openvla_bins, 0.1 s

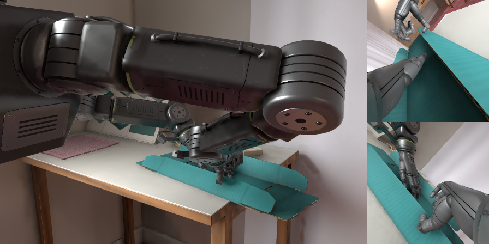R 108 131 843, 20 81 55, 40 -58 71, 28, tips 14 12 90, 13 68 91, 5 37 62, -8 34 55, -18 33 50. L 62 165 975, 13 97 21, -71 -6 70, 25, tips 46 -87 62, 23 -120 81, 4 -130 84, -15 -121 82, -33 -103 72. Base. Camera 1082, -1 -98 -20

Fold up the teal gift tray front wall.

124 128 124 128 128 128 88 128 128 128 128 128 128 128 128 128 128 128 128 128 128 128 128 128 128 128 128 128 34 128 128 128 128 128 128 128 128 128 128 128 128 128 128 128 128 128 128
